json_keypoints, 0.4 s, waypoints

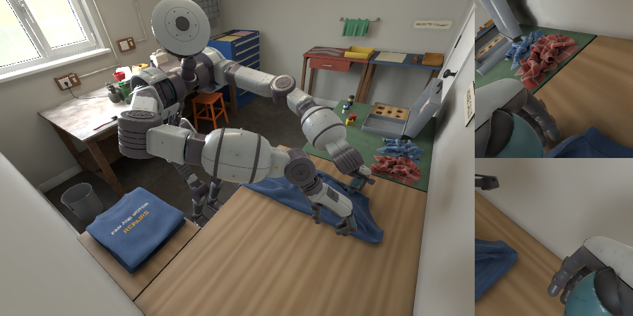R 961 -249 164, 0 0 -100, 99 17 0, 44, tips 21 26 153, 30 90 155, 6 91 154. L 980 83 27, 0 -1 -100, -25 -97 1, 40, tips 22 -28 153, 30 -88 155, 6 -89 155. Base. Camera 1018 -730 797, -51 59 -63, 80 60 -8
{"right": {"points": [960.9, -248.7, 283.7, 929.5, -254.1, 163.7, 992.6, -243.1, 163.8], "thumb": [20.8, 26.0, 153.2], "index": [30.3, 90.4, 154.7], "middle": [5.8, 90.6, 154.5]}, "left": {"points": [980.9, 83.8, 147.2, 973.0, 53.4, 27.5, 987.9, 111.8, 26.9], "thumb": [21.9, -28.0, 153.3], "index": [29.9, -88.2, 154.8], "middle": [5.6, -89.2, 154.5]}, "base": [0.0, 0.0, 0.000]}

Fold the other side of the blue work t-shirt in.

{"right": {"points": [960.9, -248.5, 284.1, 929.5, -254.0, 164.0, 992.7, -242.9, 164.1], "thumb": [21.1, 26.5, 153.2], "index": [30.3, 90.5, 154.6], "middle": [5.9, 89.8, 154.4]}, "left": {"points": [979.3, 78.8, 144.4, 973.2, 54.9, 24.6, 984.9, 100.5, 24.1], "thumb": [21.5, -35.0, 153.2], "index": [29.9, -79.9, 154.8], "middle": [5.6, -82.1, 154.5]}, "base": [-0.1, 0.0, 0.000]}
